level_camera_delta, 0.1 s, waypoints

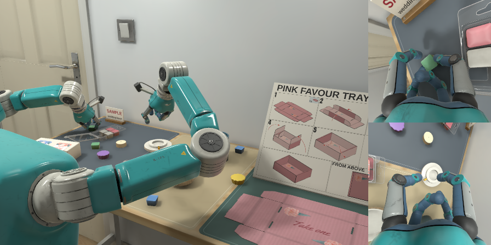R -103 402 1115, -32 83 47, 83 0 56, 43, tips 0 -28 123, 28 0 123, 0 28 123, 17 0 79. L -391 520 1365, 13 83 55, 97 1 -23, 24, tips 0 19 123, 28 0 123, 0 -18 123, 17 0 79. Base. Camera 540, -1 35 94, 100 2 0

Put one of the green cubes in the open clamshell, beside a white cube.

R500500500500498500501t500500500i500500501m500500500r500500500 L505468489500513500485t500496498i500500500m500507497r500500501 B499500500
